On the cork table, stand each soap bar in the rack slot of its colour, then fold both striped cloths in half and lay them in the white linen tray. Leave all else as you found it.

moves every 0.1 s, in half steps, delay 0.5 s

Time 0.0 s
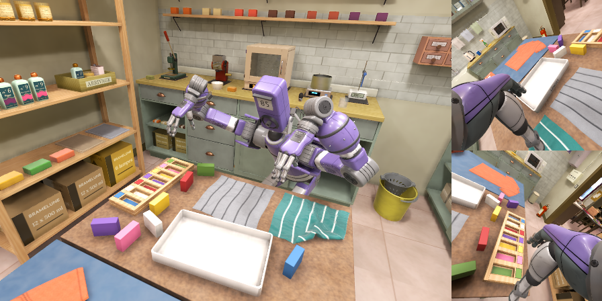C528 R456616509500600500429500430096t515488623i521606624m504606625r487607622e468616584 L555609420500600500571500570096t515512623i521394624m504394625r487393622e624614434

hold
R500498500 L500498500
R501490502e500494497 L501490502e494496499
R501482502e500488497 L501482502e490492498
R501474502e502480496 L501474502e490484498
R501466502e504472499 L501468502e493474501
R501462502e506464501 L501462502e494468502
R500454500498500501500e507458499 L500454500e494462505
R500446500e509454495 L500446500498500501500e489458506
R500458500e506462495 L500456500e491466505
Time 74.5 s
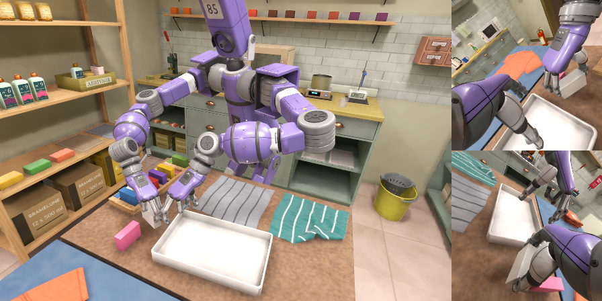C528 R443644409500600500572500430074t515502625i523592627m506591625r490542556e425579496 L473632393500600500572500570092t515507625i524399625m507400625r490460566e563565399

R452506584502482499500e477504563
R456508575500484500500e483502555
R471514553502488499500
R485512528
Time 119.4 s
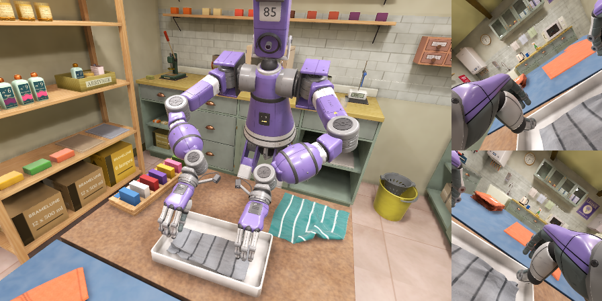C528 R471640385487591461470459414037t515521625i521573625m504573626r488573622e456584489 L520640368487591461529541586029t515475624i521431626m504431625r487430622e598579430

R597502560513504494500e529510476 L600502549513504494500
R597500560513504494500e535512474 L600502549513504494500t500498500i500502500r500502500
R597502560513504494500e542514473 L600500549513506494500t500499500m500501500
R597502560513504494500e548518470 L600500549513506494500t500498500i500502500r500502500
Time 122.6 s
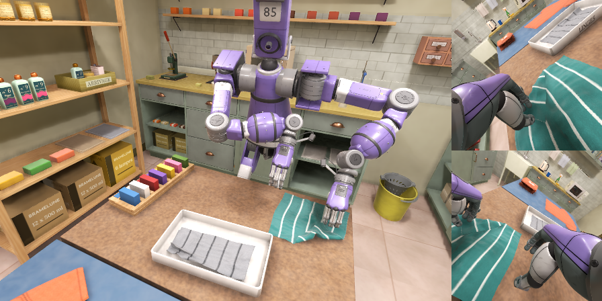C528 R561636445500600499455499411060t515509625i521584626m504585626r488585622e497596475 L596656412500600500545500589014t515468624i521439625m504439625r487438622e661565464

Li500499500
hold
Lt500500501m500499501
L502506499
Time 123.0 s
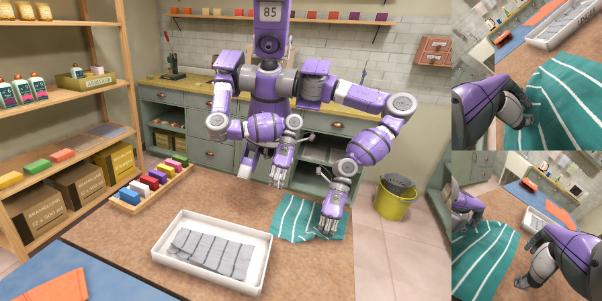C528 R561636445500600499455499411060t515509625i521584626m504585626r488585622e497596475 L595662412500600500546500589014t515468624i521439625m504439625r487438622e658567461

L503504487
L504504473
L502502459t500499500
L504504448t499496499m499499500e482496476
L504504445t498495499
L505504444t498492498
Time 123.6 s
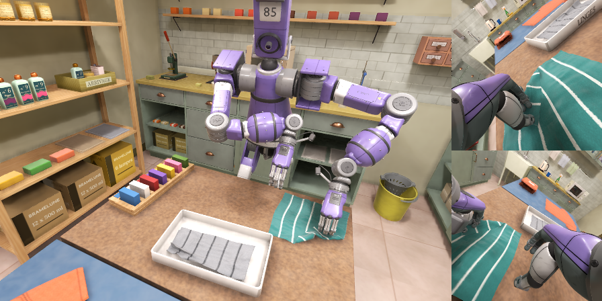C528 R561636445500600499455500411060t515509625i521584626m504585626r488585622e497596475 L594662412500600500545500589014t515468624i521439625m504439625r487438622e658567461

L504504445t498493498
L505502444t498491498m501500500
L504498445t498492498
L504494445
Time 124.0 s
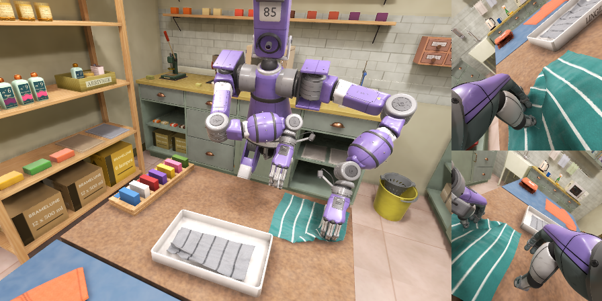C528 R561636445500600499455499411060t515509625i521584626m504585626r488585622e497597475 L595661404500600500545499589020t517473626i521439625m504438625r487438622e655566456

L502488449
L502482452t500505501i500497500m500497500r500497500e486498486
L504474458t501509501i500495500m500496500r500495500e492498494
L506464469t501507501i500498500m500498500r500498500e501494502
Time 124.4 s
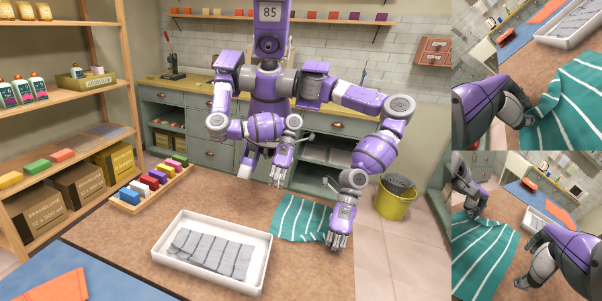C528 R561636445500600499455499411060t515509625i521584626m504585626r488585622e497597475 L595662394500600501545499589015t515469624i521438625m503438625r487438622e651566452

L511462501t501509500i500494500m500494500r500494500
L520468533t500503500i500498500m500498500r500498500
L522470552t500507500i500493500m500493500r500493500
L524472561t500502500i500498500m500498500r500498500
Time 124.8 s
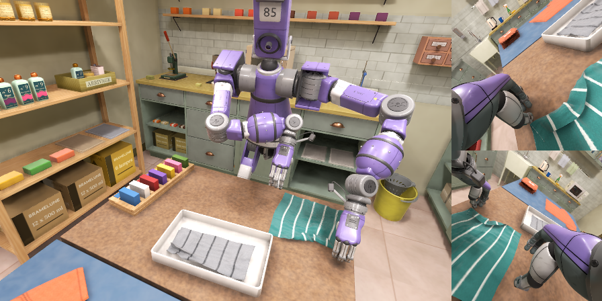C528 R561636445500600499455500411060t515509625i521584626m504585626r488585622e497597475 L596659382501600500545500589014t514465624i521437625m504437625r487437622e647565447

L523474562t500507500i500493500m500493500r500493500
R502500499 L522474565t500502500i500498500m500498500r500498500
R505500496501500502500 L525472568t500507500i500493500m500493500r500493500
R512500493 L527470574t500502500i500499500m500498500r500499500
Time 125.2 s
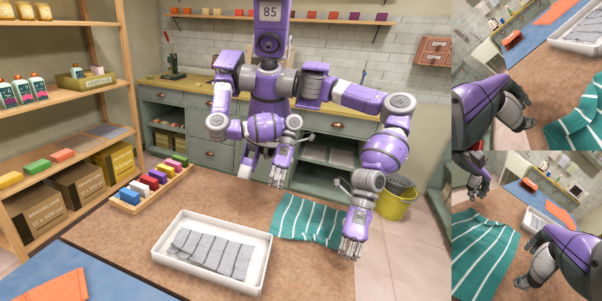C528 R561636445500600499455500411060t515509625i521584626m504585626r488585622e497596475 L599651384501600500545500589027t515474624i521432625m504432625r487431622e653563454

R524500488 L528470575t500507500i500493500m500493500r500493500
R533500483 L530470577t500502500i500499500m500499500r500499500e537502592
R528500487 L525474565t500507500i500493500m500494500r500493500e526506582
R516500492 L519480552t500507500i500494500m500494500r500494500
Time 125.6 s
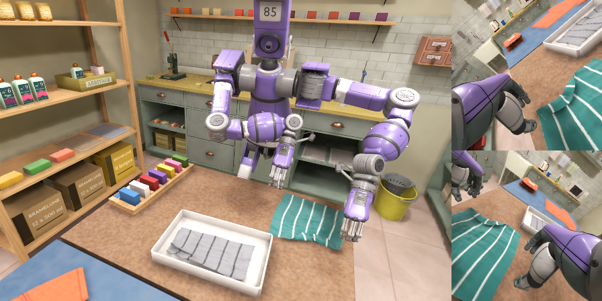C528 R561636445500600500455500411060t515509625i521584626m504585626r488585622e498596475 L604645398501600499545500589038t515479624i521427625m504427625r487426622e663562468

R506500495 L509488529
R500502497502502499500
L500500500
R500500500500500500500
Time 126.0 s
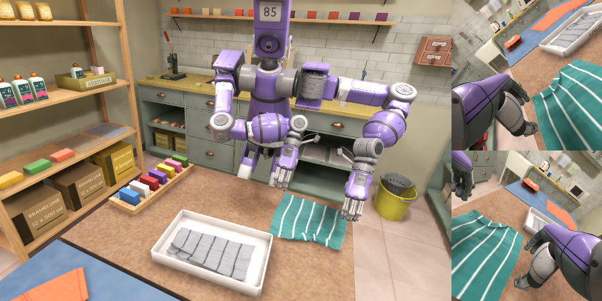C528 R566636442500600500455500411060t515509625i521584626m504585626r488585622e504596474 L610639414501600499545500589048t515484624i521422625m504421625r487421622e670562487

L502502499
R497510497 L498510494
R494522489 L493522488
R489542478 L489542478
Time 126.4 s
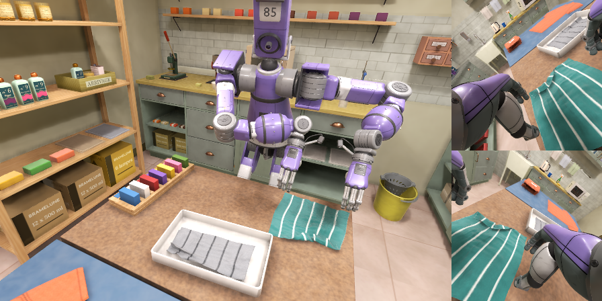C528 R567636441500600501454501411060t515509625i521584626m504585626r488585622e505596474 L612636419500600500545500589060t515491624i521416625m504416625r487415622e671562492

R484558469 L484558469
R483564467e493530519 L483564464500502500500
R486560470e498540525 L483560467
R489558478e502540527 L487558475
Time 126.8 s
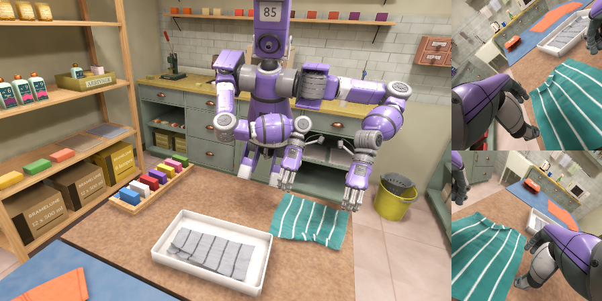C528 R567637441500600500454500411060t515509625i521584626m504585626r488585622e505596474 L612637419500600500545500589060t514491624i521416625m504415625r487415622e671562491

R492552484497500500500e502530522 L492552484498500501500
R495542491e504526520 L495542491
R497532497e507528521 L497532497
R500520500e506520516 L499520498
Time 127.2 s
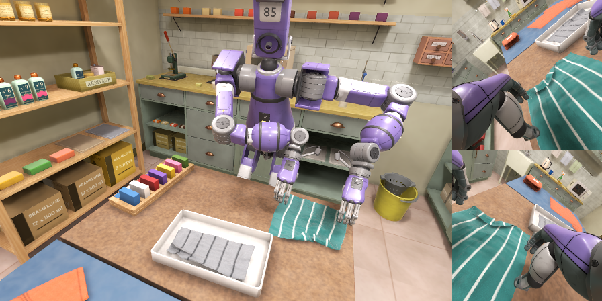C528 R564648436500600501454500411060t515509625i521584626m504585626r488585622e503600477 L609648413501600500546500589060t515491624i521416625m504415625r487415622e668563479

R500510500 L501510502
hold
hold
R501502502 L501502502503500500500t501500500
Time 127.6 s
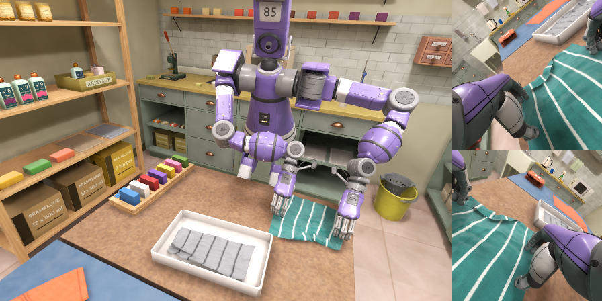C528 R563659432500600500454500411060t515509625i521584626m504585626r488585622e504607482 L607659409500600500546500589060t515491624i521416625m504415625r487415622e663564467

R501500502t500504500i500498500m500497500r500497500 L501500502t501495500i500503500m500503500r500503500
Rt500507500i500495500m500495500r500495500 Lt500493500i500505500m500505500r500505500
R500500500 Lt500494500i500505500
Rt500505500i500495500m500495500r500495500 Lt500496500i500505500m500505500r500505500
